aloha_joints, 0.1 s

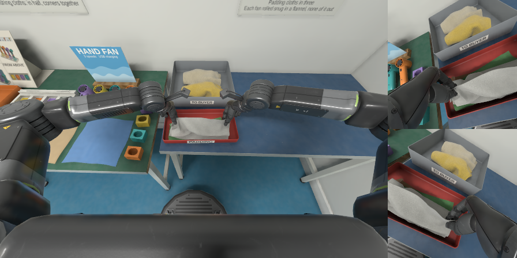R joints 85 49 -100 112 -118 60 -104, 446 -145 875, -26 21 -94, 97 0 -26, 0, tips 16 36 126, 24 49 125, 7 49 126, -10 43 56, -22 42 51. L joints 74 38 -86 112 53 -77 88, 446 86 876, -22 -21 -95, -96 -14 25, 0, tips 15 -44 125, 25 -49 125, 6 -50 125, -10 -43 56, -22 -42 51. Torso joints 300. Base. Head 0 55. Camera 81 0 1378, 54 0 -84, 0 -100 0
[1.295, 0.668, -1.500, 1.947, 0.918, -1.346, 1.541, 0.00, 0.015, -0.044, 0.125, 0.025, -0.049, 0.125, 0.006, -0.050, 0.125, -0.010, -0.043, 0.056, -0.022, -0.042, 0.051, 1.490, 0.859, -1.739, 1.958, -2.055, 1.051, -1.812, 0.00, 0.016, 0.036, 0.126, 0.024, 0.049, 0.125, 0.007, 0.049, 0.126, -0.010, 0.043, 0.056, -0.022, 0.042, 0.051, 0.300, 0.000, 0.000, 0.000, 0.001, 0.961]

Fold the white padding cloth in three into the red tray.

[1.296, 0.664, -1.499, 1.936, 0.931, -1.347, 1.533, 0.00, 0.021, -0.083, 0.102, 0.017, -0.031, 0.116, 0.004, -0.032, 0.114, -0.011, -0.043, 0.056, -0.022, -0.042, 0.051, 1.490, 0.855, -1.739, 1.950, -2.047, 1.051, -1.818, 0.00, 0.020, 0.079, 0.103, 0.018, 0.032, 0.115, 0.003, 0.029, 0.113, -0.011, 0.043, 0.056, -0.022, 0.041, 0.051, 0.300, 0.000, 0.000, 0.000, 0.001, 0.959]
